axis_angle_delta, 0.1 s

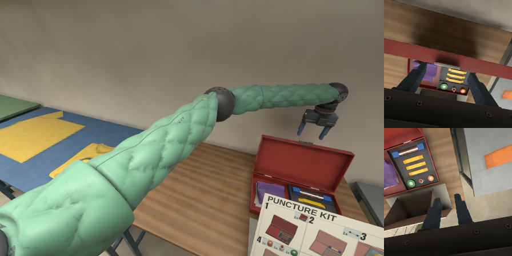R 627 -562 356, 0 0 -100, -4 -100 0, 26. L 885 -303 320, 0 0 -100, -1 -100 0, 80. Base. Camera 140 26 757, 77 29 -56, 35 -94 0

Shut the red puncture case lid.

right position: 0.0 0.0 0.0
left position: -0.1 0.1 -2.0; rotation: 0.17 0.40 -0.90 0.1; gripper: 7.7
base: 0.0 0.0 0.0
